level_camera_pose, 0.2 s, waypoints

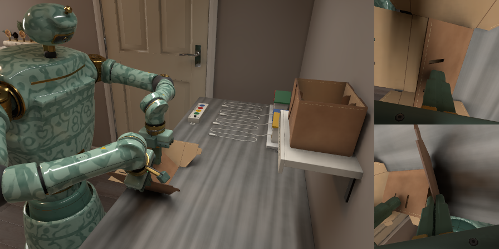R -118 523 667, 9 85 52, -27 53 -81, 1. L -102 535 801, 1 100 0, 95 -1 -33, 0. Base. Camera 606, 0 44 90, 100 -1 0
R471631417509585552473553419001 L475634450501600500595499467000 B500500500

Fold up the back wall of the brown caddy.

R471631417510585552472552419000 L472639451501600500595499467000
